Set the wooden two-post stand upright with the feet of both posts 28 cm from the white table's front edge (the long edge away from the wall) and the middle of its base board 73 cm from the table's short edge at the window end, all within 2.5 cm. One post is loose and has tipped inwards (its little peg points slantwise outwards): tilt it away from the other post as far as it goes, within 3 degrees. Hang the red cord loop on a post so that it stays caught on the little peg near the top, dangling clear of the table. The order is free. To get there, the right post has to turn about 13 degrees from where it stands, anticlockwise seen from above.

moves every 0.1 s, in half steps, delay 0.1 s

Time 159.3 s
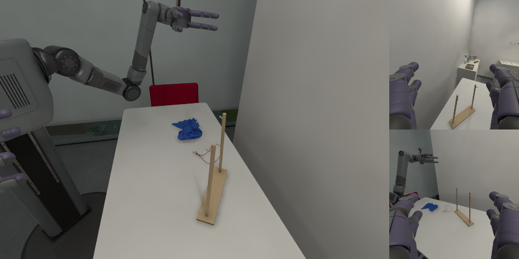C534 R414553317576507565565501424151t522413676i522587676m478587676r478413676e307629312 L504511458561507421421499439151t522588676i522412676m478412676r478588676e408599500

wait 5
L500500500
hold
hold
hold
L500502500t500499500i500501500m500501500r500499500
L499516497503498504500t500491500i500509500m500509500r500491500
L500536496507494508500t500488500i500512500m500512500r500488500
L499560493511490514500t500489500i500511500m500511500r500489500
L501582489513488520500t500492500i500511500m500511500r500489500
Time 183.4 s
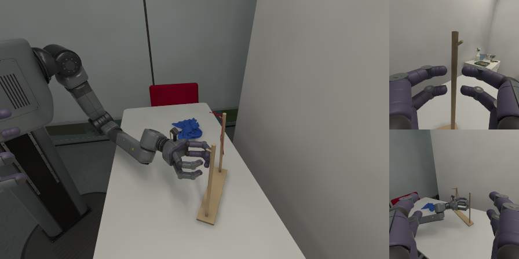C534 R414553317576507565565501424151t522413676i522587676m478587676r478413676e307629312 L514609359581497442441494419027t522523656i522477656m478477656r478523656e376632462

L528500480
L516500490
hold
L500500500
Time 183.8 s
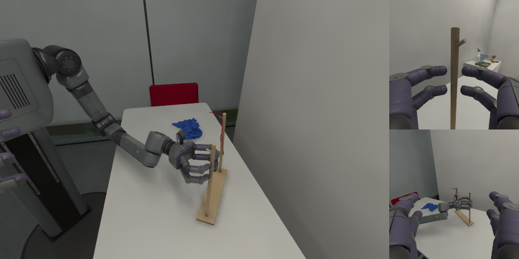C534 R414553317576507565565501424151t522413676i522587676m478587676r478413676e307629312 L519609355581497442441494419027t522523656i522477656m478477656r478523656e382632458

hold
Lt500497500i500502500m500502500r500498500
Lt500494500i500505500m500505500r500495500
Li500505500
Lt500496500i500505500m500505500r500495500
Lt500498500i500505500m500505500r500495500
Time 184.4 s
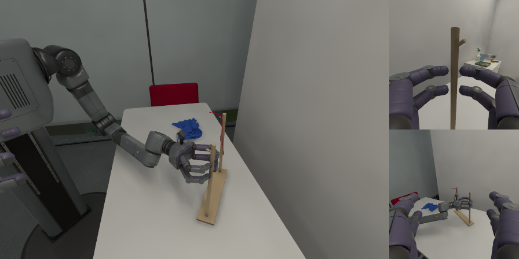C534 R414553317576507565565501424151t522413676i522587676m478587676r478413676e307629312 L519609355581497441441494419018t522518656i522481656m478481656r478519656e383632458

Lt500498500i500505500m500505500r500495500
Lt500497500i500505500m500505500r500495500
Lt500496500i500500499m500501500r500499500
Lt500497497i500507496m500507496r500493496
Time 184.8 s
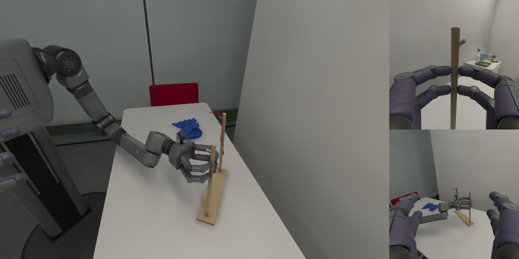C534 R414553317576507565565501424151t522413676i522587676m478587676r478413676e307629312 L519609355581497441441494419011t522515657i522485657m478485657r478515657e383632458

Lt500491493i500517489m500517489r500483489
Lt500486488i500526482m500525482r500475482
L499500497502498501500t500485490i500525483m500525483r500475483
L502500492504494500500i500524484m500524484
L501500485506490501500i500524485
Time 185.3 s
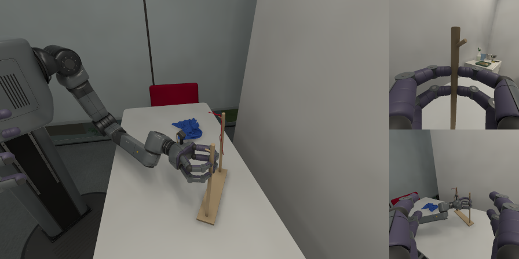C534 R414553317576507565565501424151t522413676i522587676m478587676r478413676e307629312 L519609355582498442442495418007t522513654i522487654m478487654r478513654e383632458

L502500479510484503500
L503500475513480502500
L504498473513480502500e497504443
L501484480510484503500e509500464
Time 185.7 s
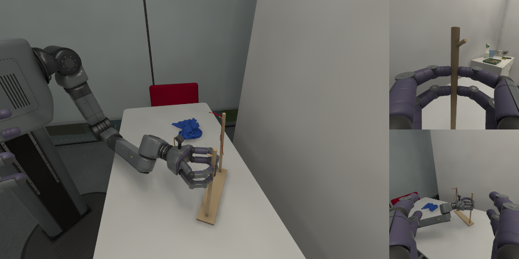C534 R414553317576507565565501424151t522413676i522587676m478587676r478413676e307629312 L520609351588502453453501412007t522513654i522487654m478487654r478513654e382633448

L496464494506490501500e514498485
L481462515502488501500e491502496
L459474538500484500500e456506499
L442486552501478498500e428508498
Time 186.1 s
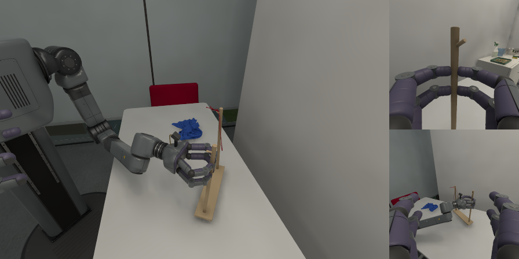C534 R415553317576507565565501424151t522413676i522587676m478587676r478413676e307629312 L517603352592505462462503408007t522513654i522487654m478488654r478514654e382633443

L435492560501476498500e417506497
L434498562500474500500e414502498
L436500562502474501500e420498501
L434500562503474499500e424494505
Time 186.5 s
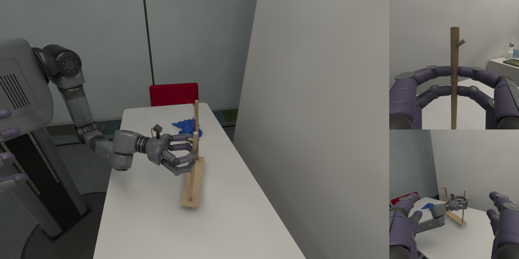C534 R414553317576507565565501424151t522413676i522587676m478587676r478413676e307629312 L503602365598505479479503402007t522513654i522487654m478488654r478514654e365635443

L434498562501474498500e429490510
L438500559501474498500e436488513
L441502558501476498500
L446506552503478499500
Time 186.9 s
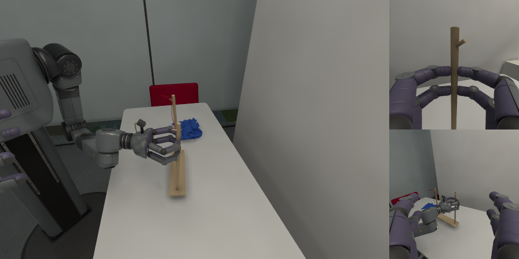C534 R414553317576507565565501424151t522413676i522587676m478587676r478413676e307629312 L490602379600505498497503400007t522513654i522487654m478488654r478514654e349633446

L455508543502480501500
L467508531500486500500
L477506520501490498500
L488506512503494499500
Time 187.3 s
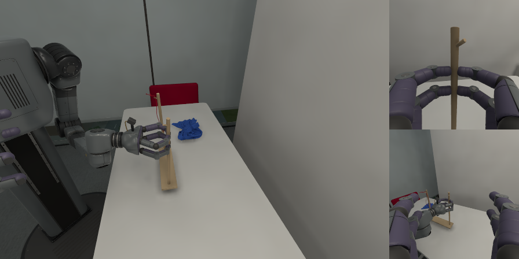C534 R414553317576507565565501424151t522413676i522587676m478587676r478413676e307629312 L481604388599505510510503401007t522513654i522487654m478488654r478514654e339630449

hold
L499500502
hold
hold
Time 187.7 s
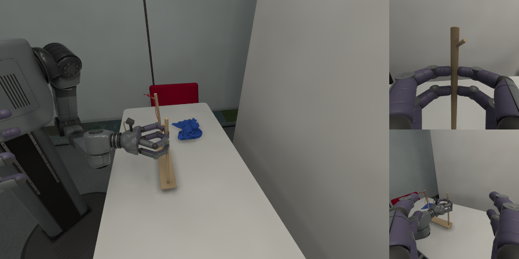C534 R414553317576507565565501424151t522413676i522587676m478587676r478413676e307629312 L479604389599504512511503401007t522513654i522487654m478488654r478514654e338629450

L500500500
hold
hold
hold
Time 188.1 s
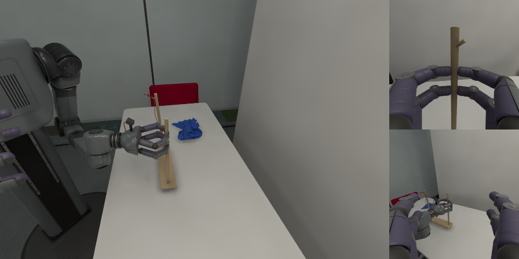C534 R414553317576507565565501424151t522413676i522587676m478587676r478413676e307629312 L480604389599504512511503401007t522513654i522487654m478488654r478514654e338629450

hold
L500500500504500502500
hold
hold
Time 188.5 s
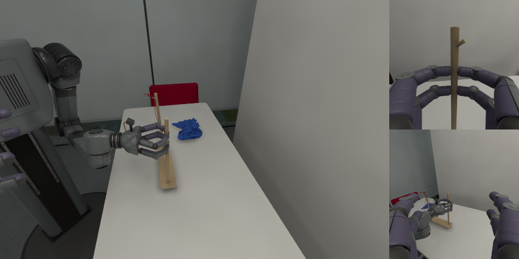C534 R414553317576507565565501424151t522413676i522587676m478587676r478413676e307629312 L480604389599505512511504401007t522513654i522487654m478488654r478514654e338629450

L500510500
L499522502504500502500
L499524502
L500518500
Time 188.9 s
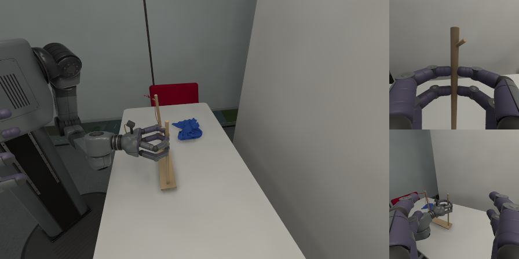C534 R414553317576507565565501424151t522413676i522587676m478587676r478413676e307629312 L480608389599505512511505401007t522513654i522487654m478488654r478514654e338629451

L498510499
hold
L500502500
hold
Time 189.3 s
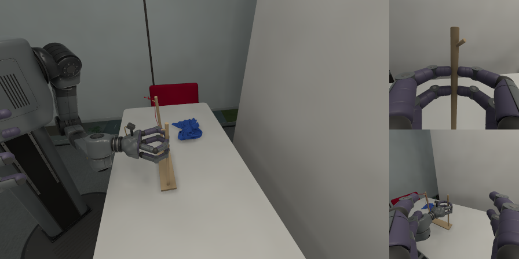C534 R414553317576507565565501424151t522413676i522587676m478587676r478413676e307629312 L479609389599505512511505401007t522513654i522487654m478488654r478514654e338629452

L500502500
hold
hold
L500502500500500500500t500491495i500517491m500516491r500483491
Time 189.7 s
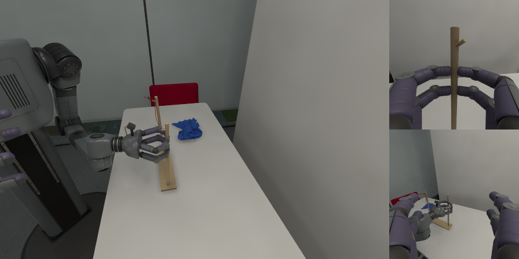C534 R414553317576507565565501424151t522413676i522587676m478587676r478413676e307629312 L479609389599505512511505401007t522513654i522487654m478488654r478514654e338629452

Lt500498499i500505498m500505498r500495498
Lt500501500i500499500m500499500r500501500
Lt500502500i500498500m500498500r500501500
Lt500503499i500498499m500498499r500502499
Lt500505500i500495499m500495499r500504499
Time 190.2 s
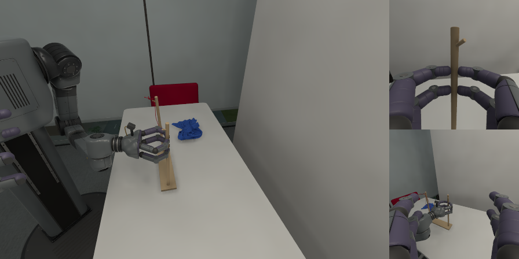C534 R414553317576507565565501424151t522413676i522587676m478587676r478413676e307629312 L479609389599505512511505401011t522515655i522485655m478485655r478516655e338629452

Lt500513501i500485500m500485500r500515500
Lt500518505i500477508m500477508r500522508
Lt500518514i500476519m500475519r500524519
Lt500516518i500484517m500483517r500516517
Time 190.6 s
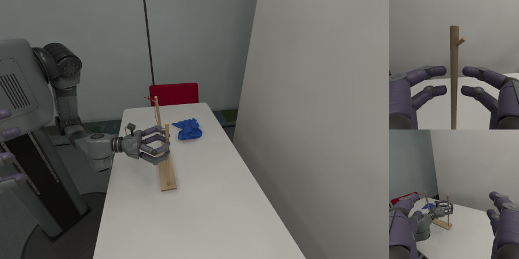C534 R414553317576507565565501424151t522413676i522587676m478587676r478413676e307629312 L480610389599505512511505401037t522528656i522472657m478472657r478528657e338629452

Lt500510513
Li500499503m500499503r500501503
Lr500500501
hold
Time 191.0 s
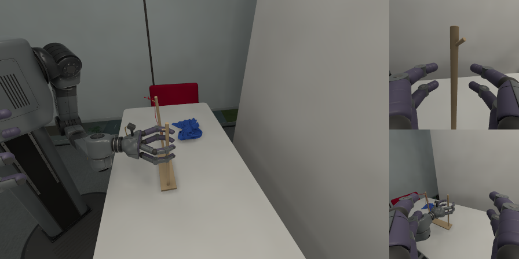C534 R414553317576507565565501424151t522413676i522587676m478587676r478413676e307629312 L480610389599505512511505401069t522544674i522455674m478455674r478544674e338629452

hold
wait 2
L498500499
L496500500
L485498499
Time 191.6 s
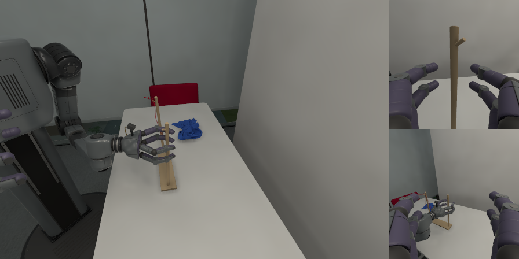C534 R414553317576507565565501424151t522413676i522587676m478587676r478413676e307629312 L479610389599505512511505401070t522544674i522455674m478455674r478545674e338629452

L470494497
L452490494
L437488492
L430486493
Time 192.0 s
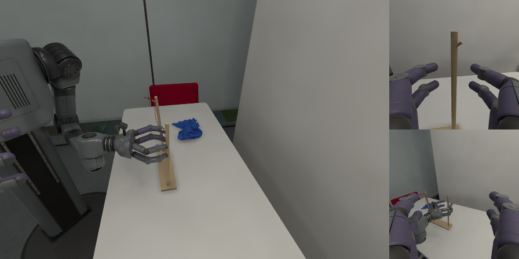C534 R414553317576507565565501424151t522413676i522587676m478587676r478413676e307629312 L471608388599505512511505401070t522544674i522455674m478455674r478545674e334627454

L430486493500500500500
L435488493
L441488493
L456490494
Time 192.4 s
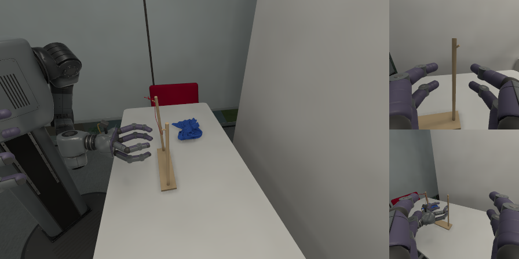C534 R414553317576507565565501424151t522413676i522587676m478587676r478413676e307629312 L456605387599506511511505401070t522544674i522455674m478455674r478545674e326622460

L473496496
L489498499
hold
hold
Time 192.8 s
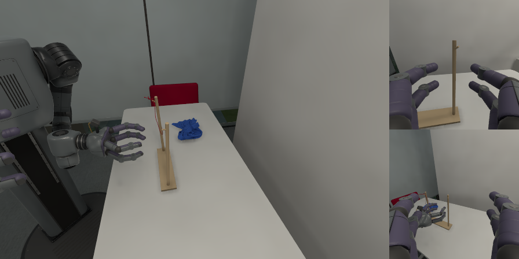C534 R414553317576507565565501424151t522413676i522587676m478587676r478413676e307629312 L451604386599505511511505401070t522544674i522455674m478455674r478545674e324620462

hold
hold
hold
hold
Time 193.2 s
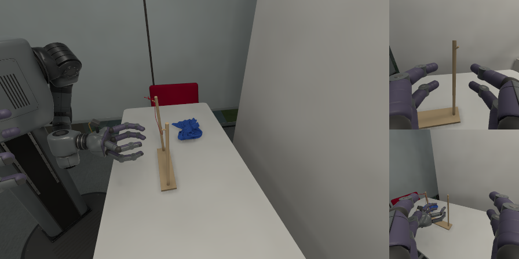C534 R414553317576507565565501424151t522413676i522587676m478587676r478413676e307629312 L451604386599505511511505401070t522544674i522455674m478455674r478545674e324620463

hold
hold
hold
hold
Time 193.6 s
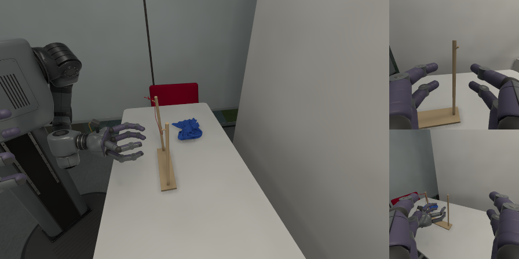C534 R414553317576507565565501424151t522413676i522587676m478587676r478413676e307629312 L451604386599505511511505401070t522544674i522455674m478455674r478545674e324620463

done
